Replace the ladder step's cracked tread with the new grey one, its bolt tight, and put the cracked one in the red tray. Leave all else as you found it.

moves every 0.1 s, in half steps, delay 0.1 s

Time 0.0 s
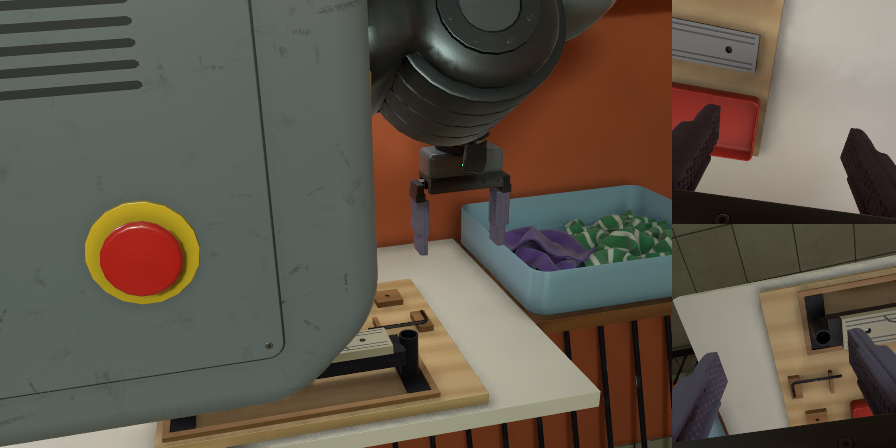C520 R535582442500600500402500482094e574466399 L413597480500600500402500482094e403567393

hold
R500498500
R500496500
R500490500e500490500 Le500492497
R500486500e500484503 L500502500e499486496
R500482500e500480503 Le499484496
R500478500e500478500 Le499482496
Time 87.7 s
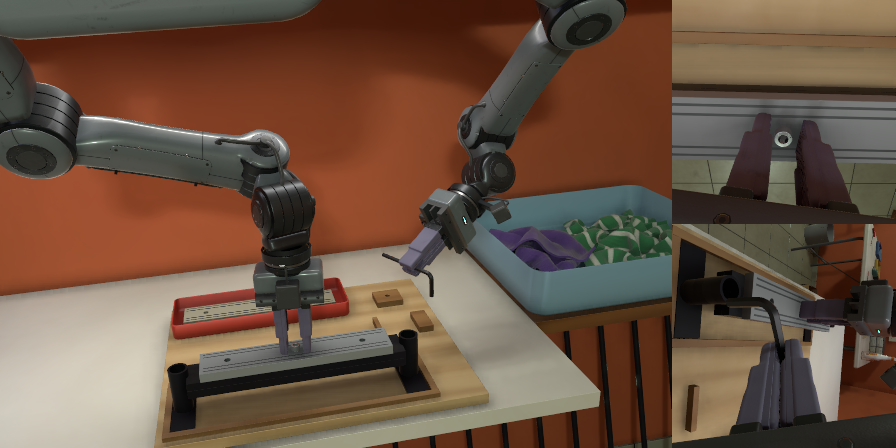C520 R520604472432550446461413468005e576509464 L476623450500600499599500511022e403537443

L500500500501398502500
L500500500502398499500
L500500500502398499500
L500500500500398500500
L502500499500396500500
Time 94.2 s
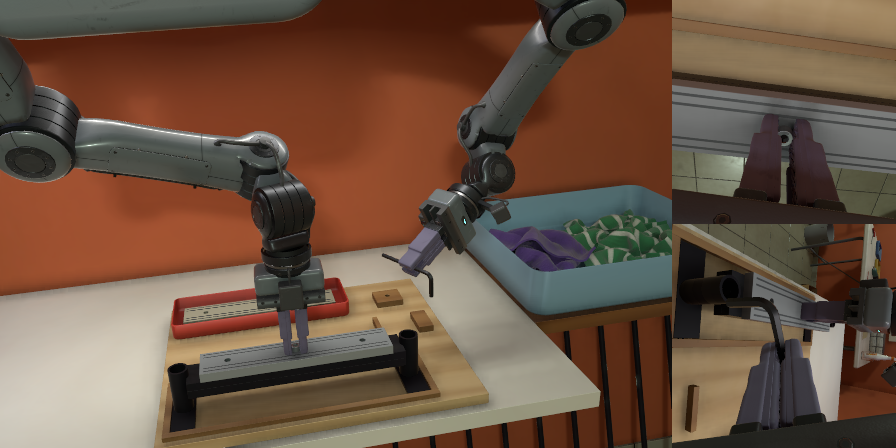C520 R520604472432550446461413468005e576509464 L476623450500600500600500492012e404535446

L501500502500612500500
L501500502500612500500
L500500500502604499510
L500500500500566500500
L498500501500524500500
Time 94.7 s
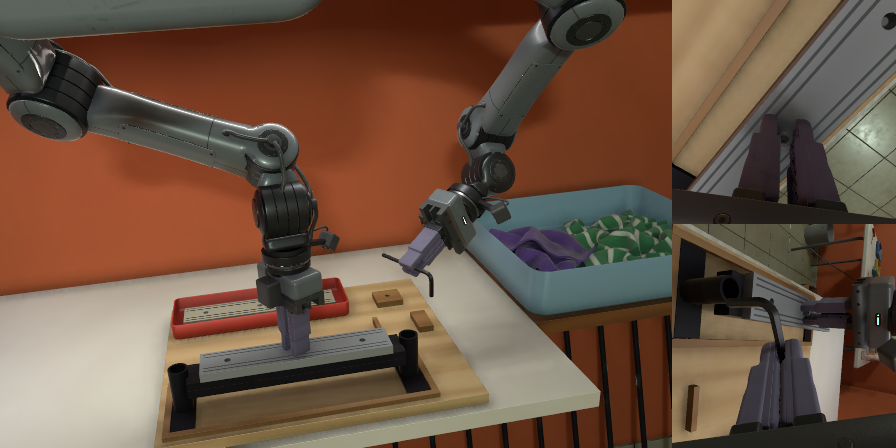C520 R520604473432550446461413468005e576509464 L477623450500600500556500417012e407526455

hold
hold
L500500500
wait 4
L502500499
hold
L502500499
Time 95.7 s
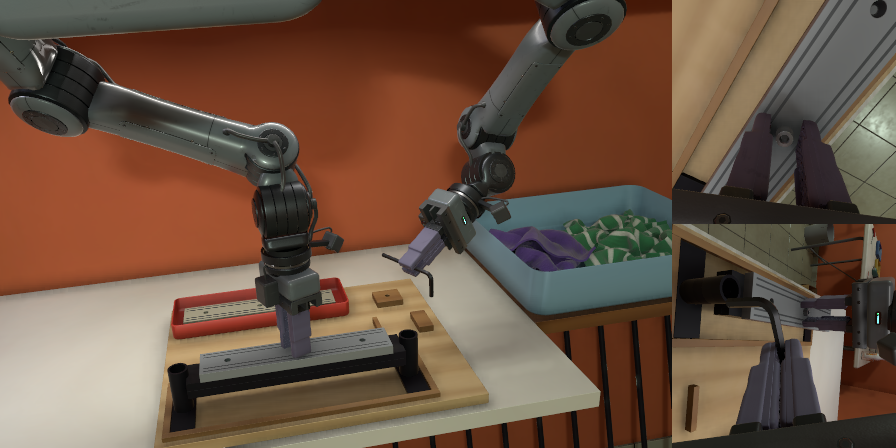C520 R520604473432550446461413468005e576509464 L477623450500600500554500416022e407526456

hold
hold
L497478500498492501500
L492460499498478504540
L479466495493448508540
L469482491487420509540e490494507
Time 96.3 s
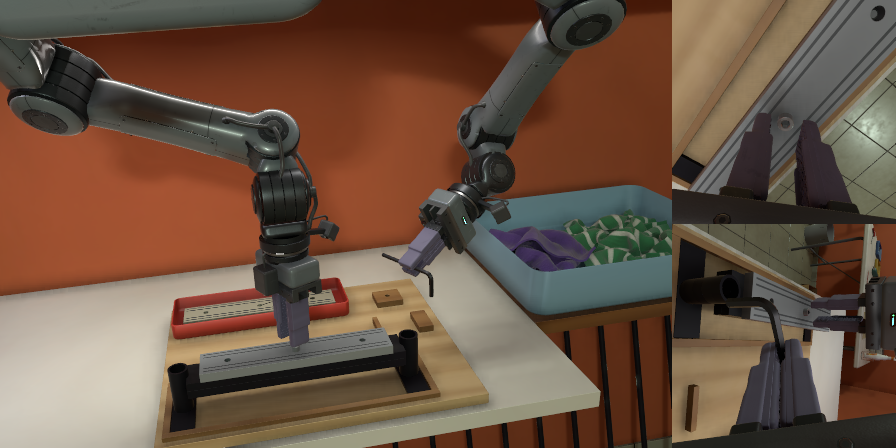C520 R520604473432550446461413468005e576509464 L475617449498600497570500429022e406526455

L465492489484408509540e488472528
L469494491484406509539e478468531
L469498488482404506500e459482518
R496500498 L470500490481404501500e435504496
R477500492500498500500 L471498491480406497500
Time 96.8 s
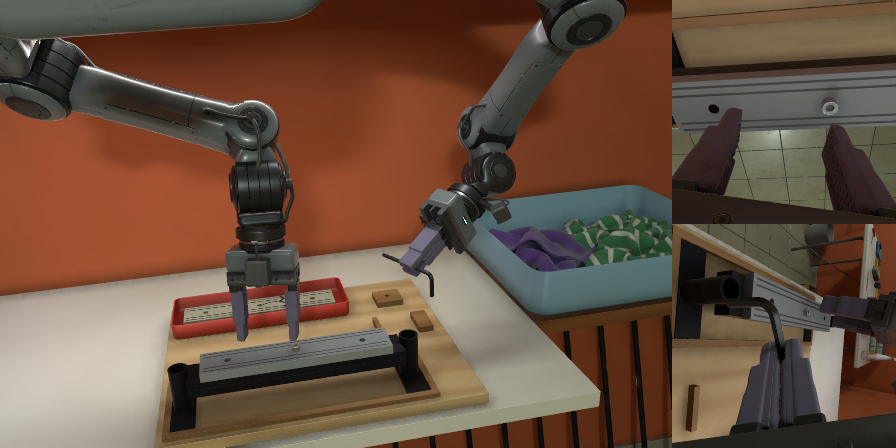C520 R520604472432550446461413468005e576509464 L466616447502598480599500510064e396522460

R454502484500496500500 L475498489481406494500
R427504474500492500500 L474498492483406490500
R409502470500490500500 L475498496486406488500e391534421
R400502469500490500500 L474498499488406487500
R401502466500490500500 L474500499491406484500
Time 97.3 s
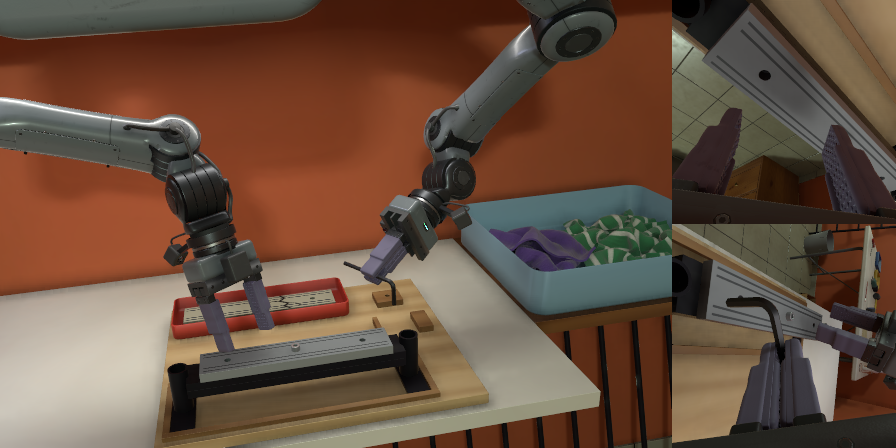C520 R500605466436550441464413466005e572514464 L459615445531593480553500585064e367530442

R401502466500492500500 L476500500495410484500
R400504469500492500500 L475506503498416484500
R406508470500490500500 L481522504499432486500
R413510472500492500500 L485538503502452489500
R434518481500496500500 L494542502504474495500
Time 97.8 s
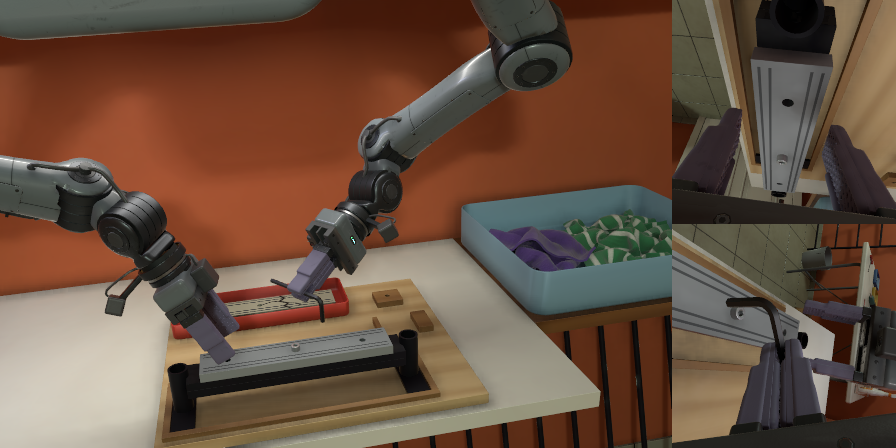C520 R473606458442550436467413463005e559523467 L453619446549587506486501599064e350533417

R459524491500498500500 L500538500502492499500
R480516497 L504522502
R492506499 L501510502
L502504499
hold
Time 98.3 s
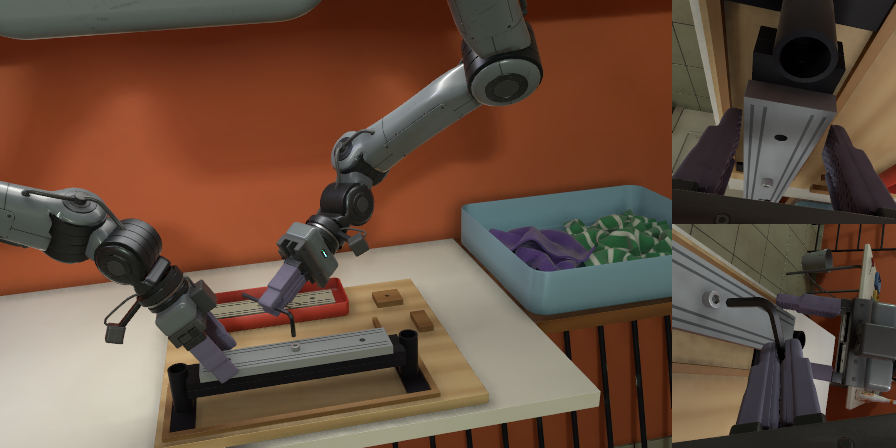C520 R467610456442550436467413462005e553526467 L453625446549587509482500598064e352535415

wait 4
L498500501
hold
hold
hold
R502506499498498501500
R500512497498496501500
R500512497
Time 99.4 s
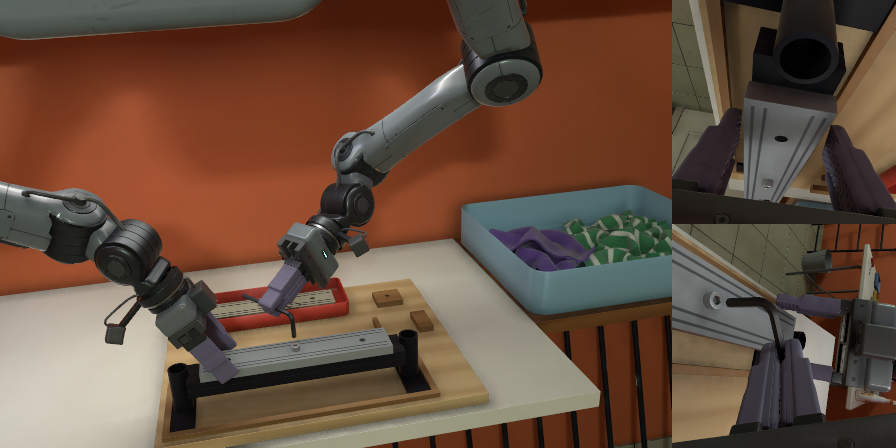C520 R467611456442549435468413463005e551527468 L452625446549587509483500598064e352535415

R500510497500498500500
R502508499
R500504500500498500500
hold
hold
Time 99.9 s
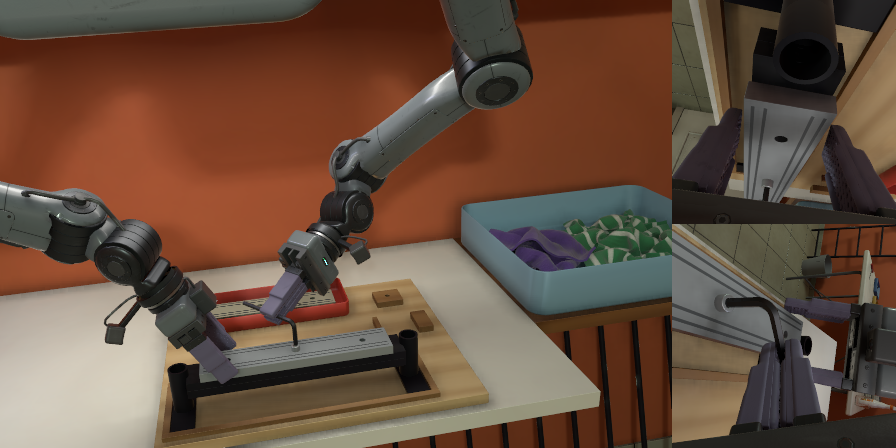C520 R467613456444549434469413462005e549527469 L452625446549587509483500598064e352535415

R499500498
R498502501501504502500
R501502509501526502500
R508502514498540501500
R506502501500510500500
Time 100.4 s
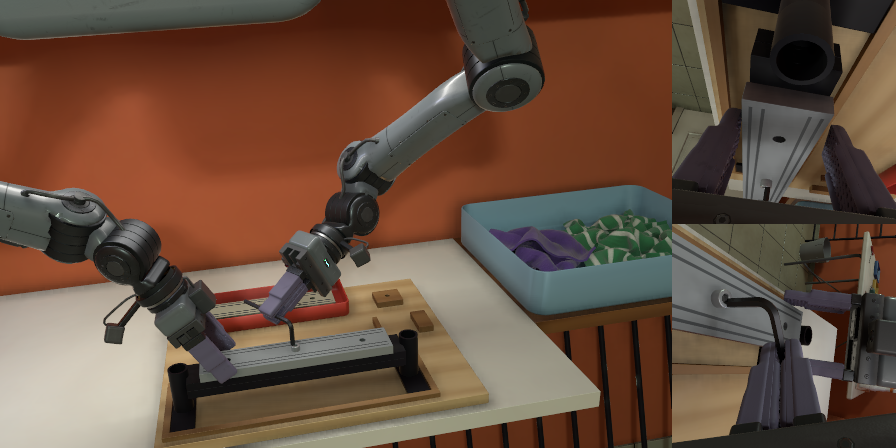C520 R468613457434549443464413468005e557528462 L453625446549587509483500598064e352535415

R493502490500478500500e463494534
R496502495500496500500
R508502504501526502500
R514504495500506500500
R501502494502476499500
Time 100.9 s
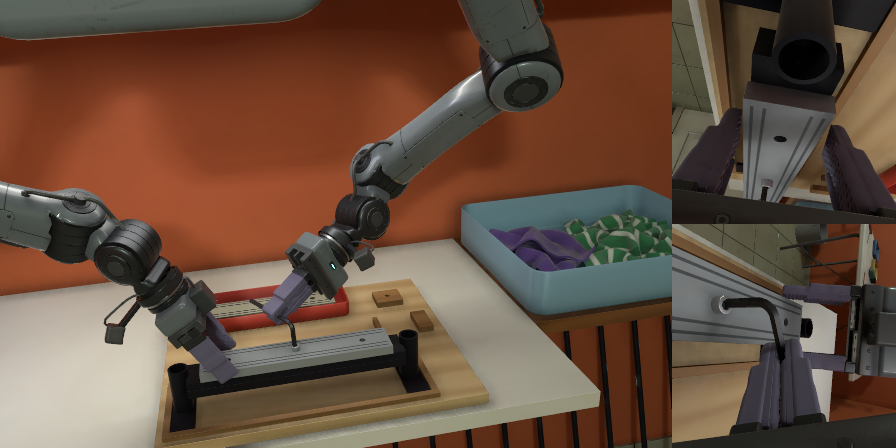C520 R469613456434548442464412468005e557527463 L453625445549587508483500598064e352535415

R494502509503494500500
R505504514502524499500
R507504500500506500500
R492504493501476502500
R488504501503494500500
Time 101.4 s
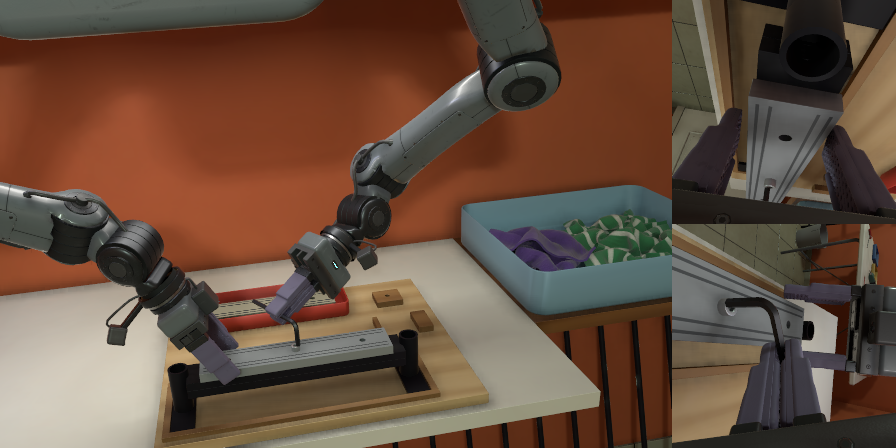C520 R467613457438548438466412466005e553527466 L453625446549587509483500598064e352535415

R504504505502526499500
R514506495502512499500
R502506493503484500500
R495506504503494500500
R504506509503520500500
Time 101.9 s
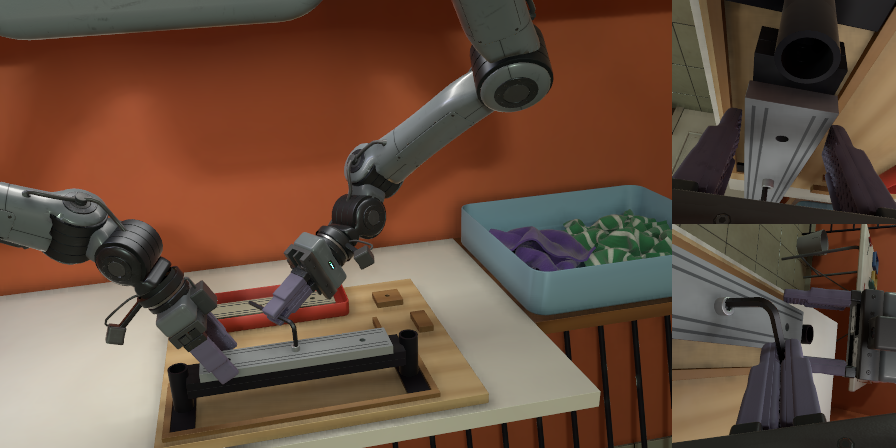C520 R467613457436548441464412467005e555528464 L452625446549587509482500598064e352535415

R513506508503530500500 L505500496
R512506506503526500500
R508502507500526500500
R510504507500530500500
R511504509502534499500
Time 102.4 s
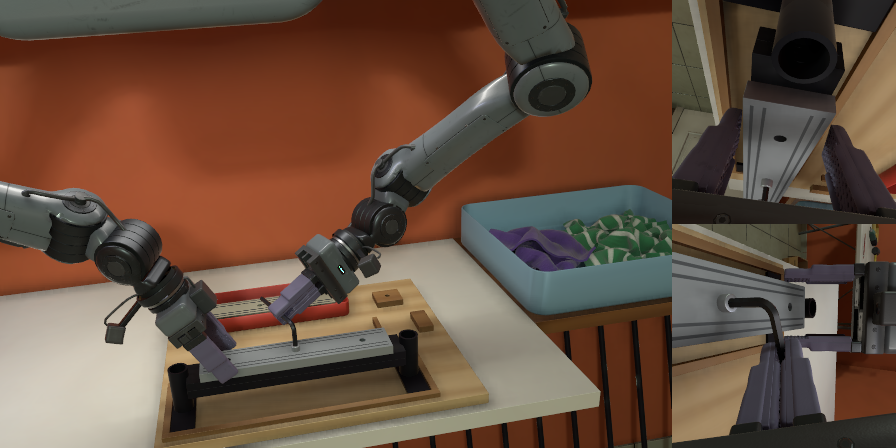C520 R470614459422548460458412477005e566528452 L452625446549587509483500598064e352535415

R513504508500534497500
R509502506500522497500
hold
R504502502499504498500
hold
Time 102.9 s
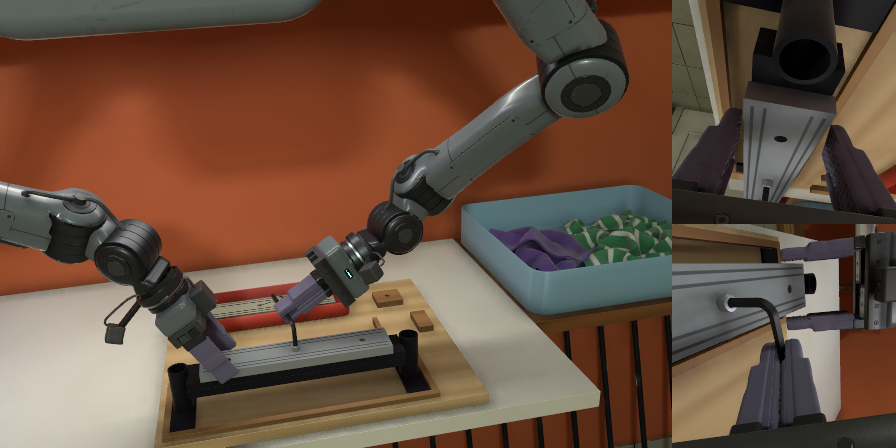C520 R471614460417549472454413483005e572527445 L452625446549587509483500598064e352535415

L502500499500500500460
L500500500500500500460
L501500502500500500460
L501500502
L503500500500500500460
R503502500 L501500504502500499490
R503502500500502500500 L501500504502500499490
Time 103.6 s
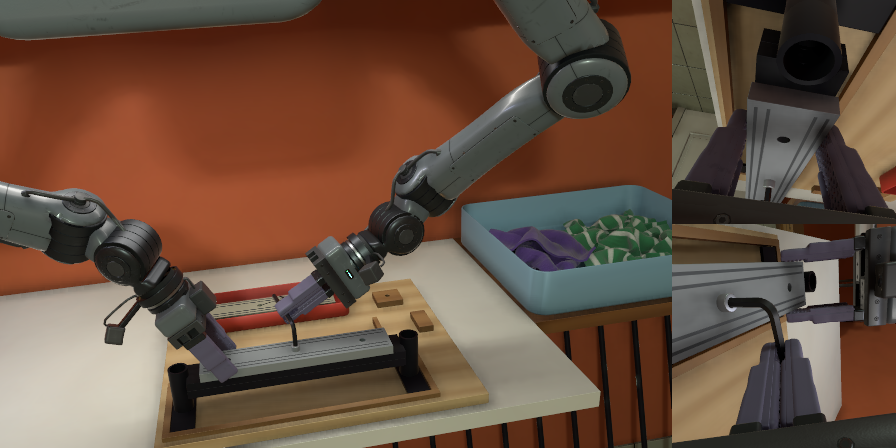C520 R471614460417549473454413484005e572527445 L452625445549587508483500599054e352535415

R506502501500512500500 L501500504502500499490
R510502503500524500500
R512502503500530500500
R514502502499532498500e528488457
R514502502500532497500
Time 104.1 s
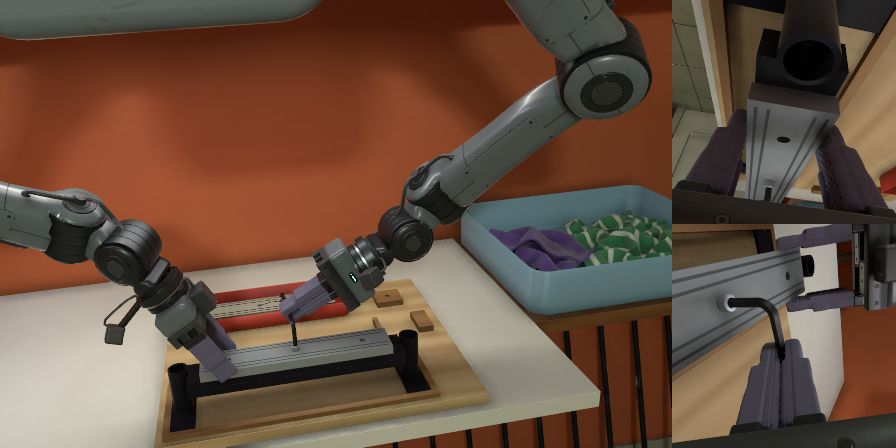C520 R473614461413548488453412492005e577525436 L452625445549587508483500599054e352535415

R513502501499528498500
R508502501499516498500
R504502499
hold
hold
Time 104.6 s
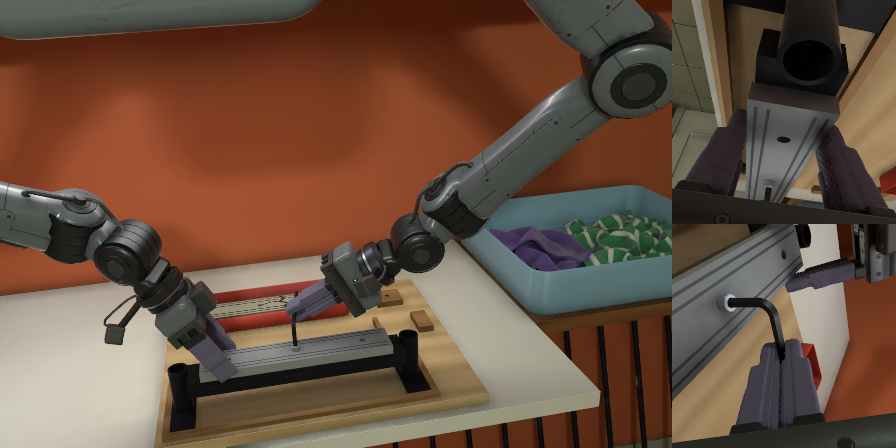C520 R475614461413549503451413500005e580524430 L452625445549587508483500599054e352535415

hold
hold
R509502499500516500500
R514502499500532500500
R516502498499540498500
R516502495499542498500
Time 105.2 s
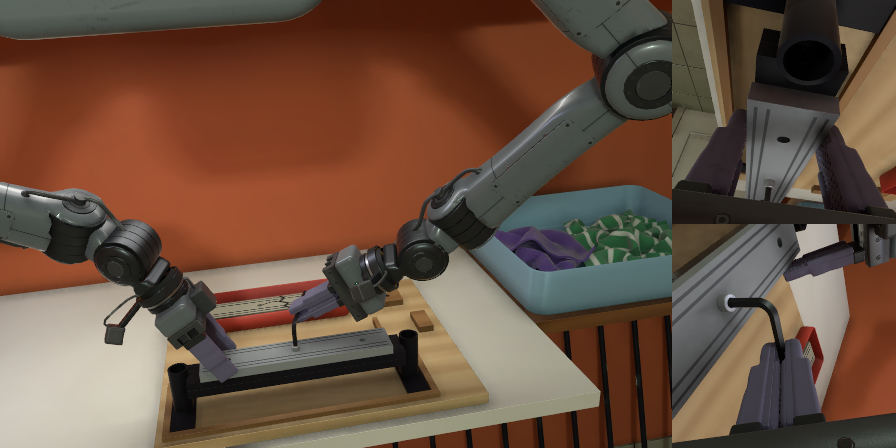C520 R477614461415549520452413510005e581524422 L452625445549587508483500599054e352535415

R516502495499544498500
R517502493497544500500
R516502491497544500500
R516502491497544500500
R516502488498544501500
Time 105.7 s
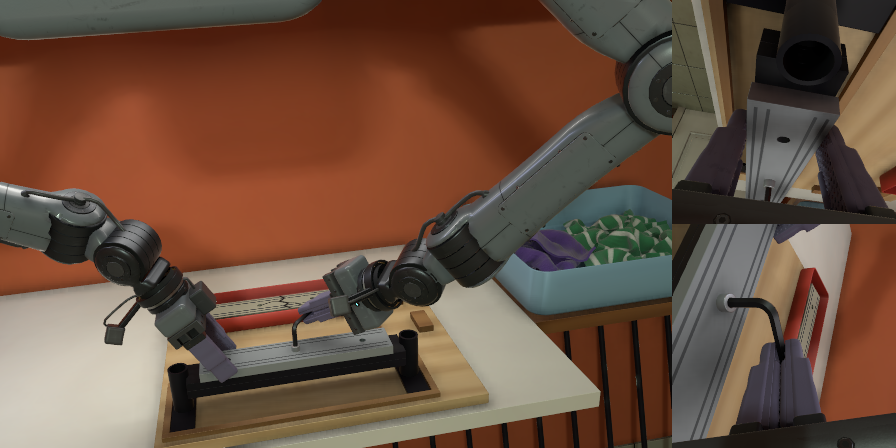C520 R481614460430549553460413527005e578525403 L452625445549587508483500599054e352535415

R515502487497546502500
R514502485496546501500e459512431
R514502482496546501500e453512433
R513502481497546502500
R510502480497544502500
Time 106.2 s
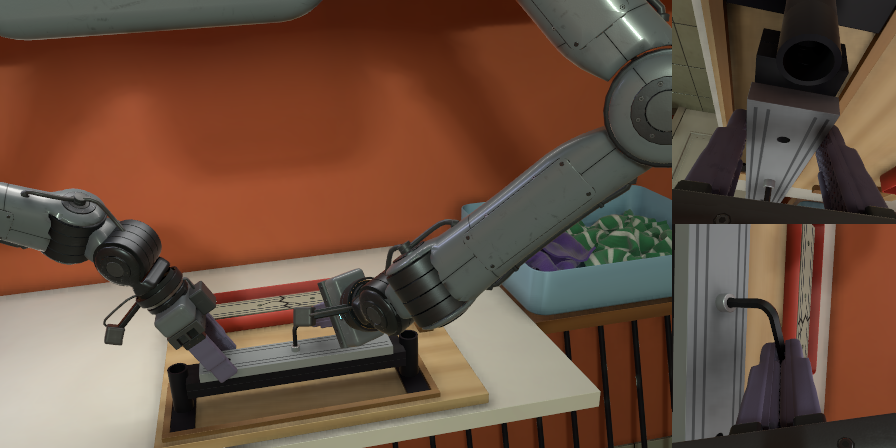C520 R485614458458548577474412541005e566529384 L452625445549587508483500599054e351535415

R509502481497542502500
R507502480495538504500
R504502482495526504500
hold
hold
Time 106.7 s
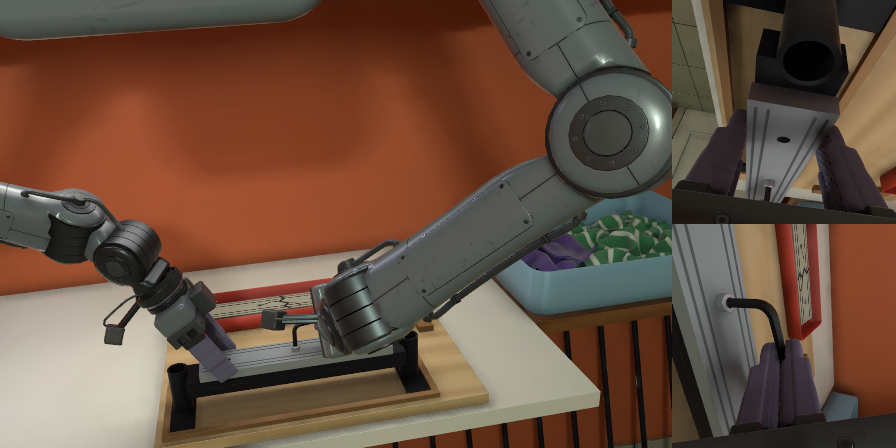C520 R487614455479548585485412546005e553530374 L452625445549587508483500599054e351535415

R499500491
R499500491497500502500
R496500495497496500500
R497500500496492498500
R497500502498490497500
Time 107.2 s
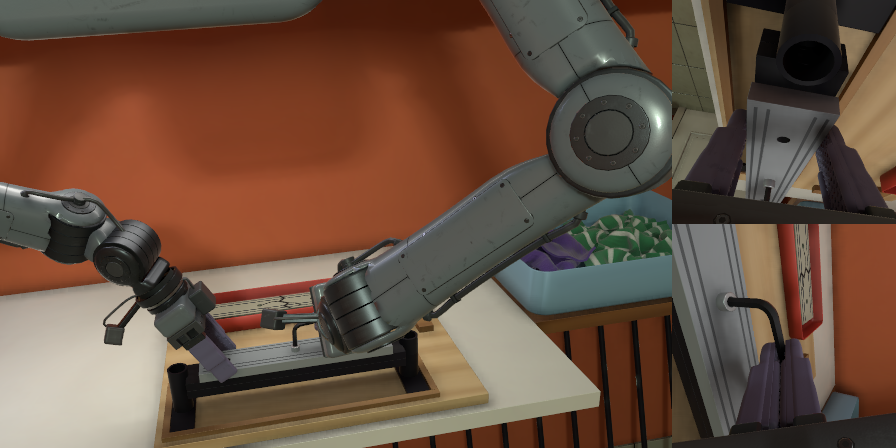C520 R487614455477550584483413547005e555530375 L452625445549587508483500599054e351535415

R495498504499488496500
R497494502
R498488501
R498480501
R500474503
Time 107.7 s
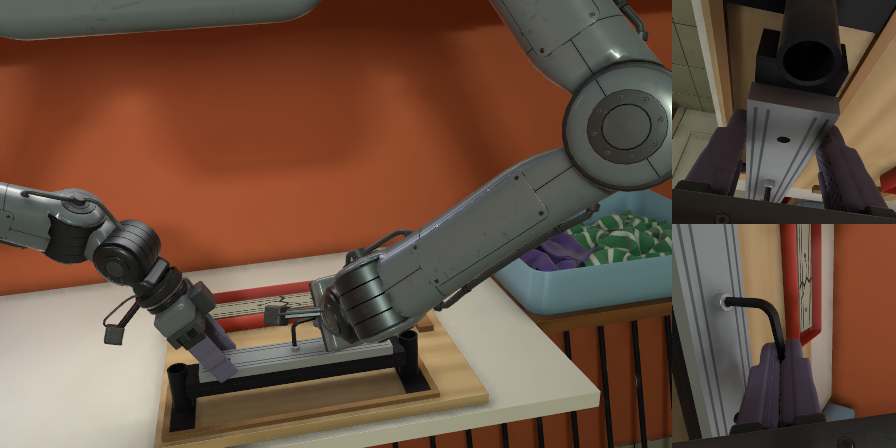C520 R486612456474551582479414546005e558529376 L452625445549587508483500599054e351535415

R502480503
R501492502
hold
hold
hold
hold
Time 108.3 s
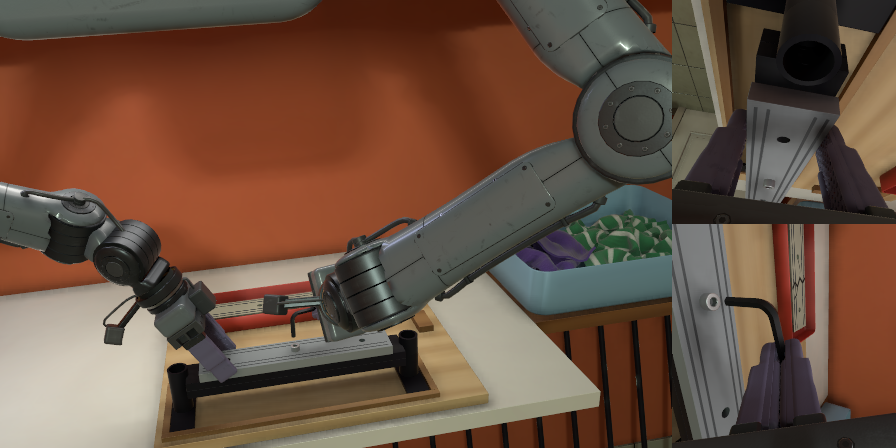C520 R486609456474551582479414546005e559528376 L452625445549587508483500599054e351535415

R501500504
hold
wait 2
L502500503500498500518
hold
hold
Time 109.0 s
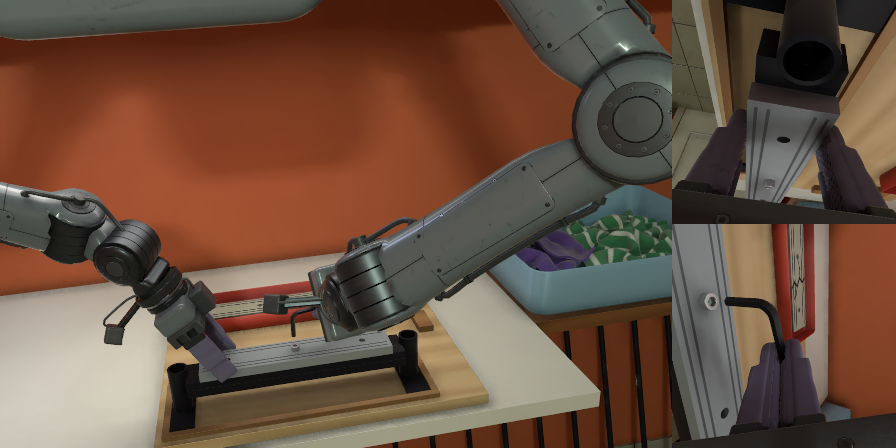C520 R486609456474550582479414546005e559528376 L452625445549587508483500599054e351535415

hold
L501500502
L499500498
R500496510500492500500 L499488498e495494506
R500490530500480497500 L499468498
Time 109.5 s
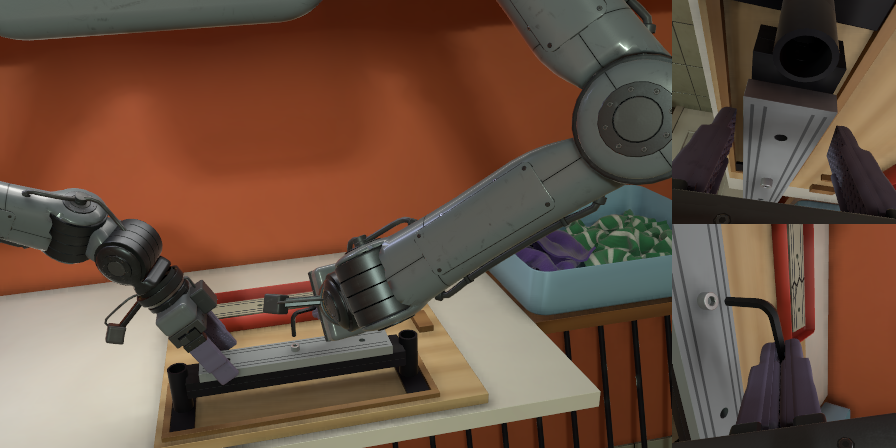C520 R486609456473551582479414546005e560528377 L452624446549587509482500598072e351534416

R505484554499464496500e575488579 L488448494500500500508
R508482566494446495500 L467436479
R516486563489436488500 L448436469
R526494543483434480500 L433446460
R534504522480434473500 L435458458
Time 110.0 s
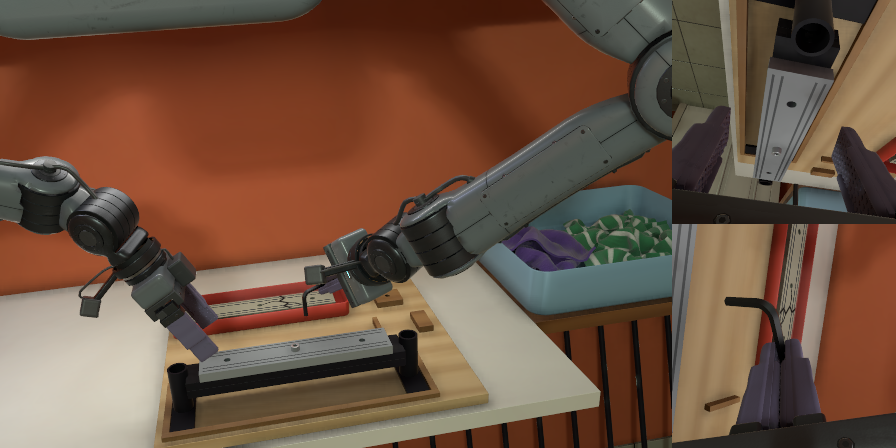C520 R489606471445558561454419536005e584519406 L444609441549587509482500598080e338524410

R543510515480434465500 L451470467
R549512513483434463500 L470482480
R553514511488432459500 L486492491
R554514510494432458500
R552514514498434457500
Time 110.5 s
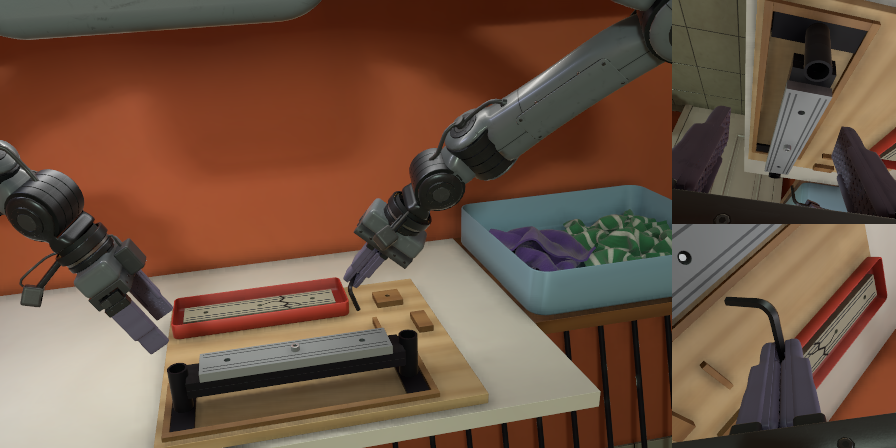C520 R501608475446583514416445504005e591509431 L434603435549587509482500598080e331517405

R548516515504434458500
R541518515510434460500
R537520517514434462500
R533522518518434464500
R527524520525434467500
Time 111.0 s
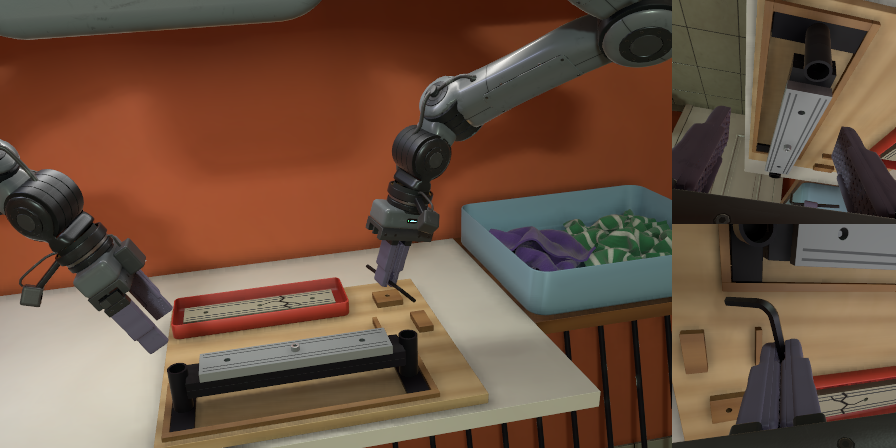C520 R514613479479598499417481447005e585514444 L434603435549587509482500598080e331518405

R524528519530434470500
R518528521531434475500
R512528523535434480500e506492498
R507530522539436486500e515484494
R505530521540436490500
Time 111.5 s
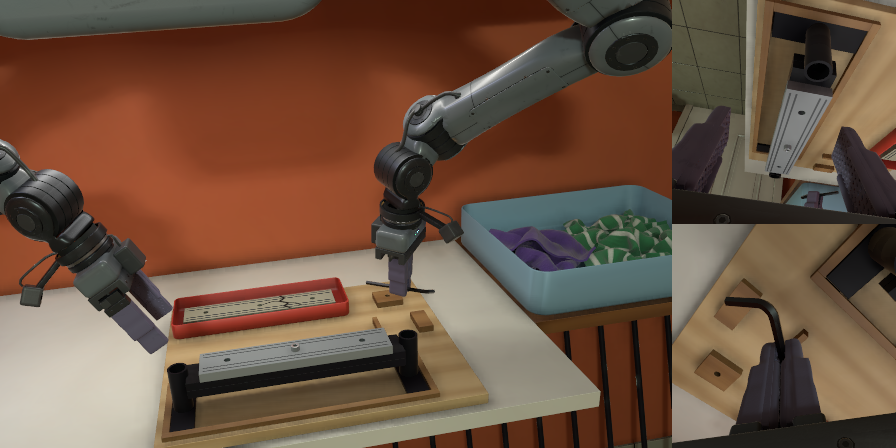C520 R519621485498598522465519408005e584513444 L434603435549587509482500598080e331518405

R504532519539438496500
R503534520536442501500
R503544515531454502500
R500554510522468503500
R497552502512482503500
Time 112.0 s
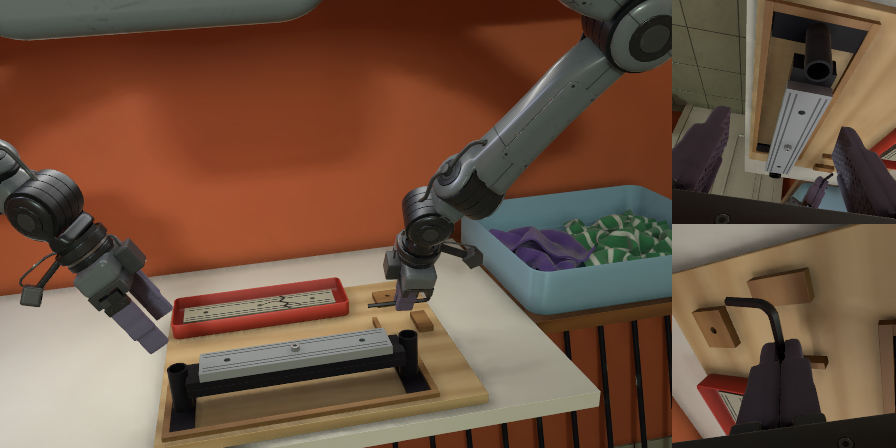C520 R520632490483587547513549414005e583517442 L434603435549587509482500598080e331518405

R498538501
R500522500500500500510
R500508500498500501509
hold
hold
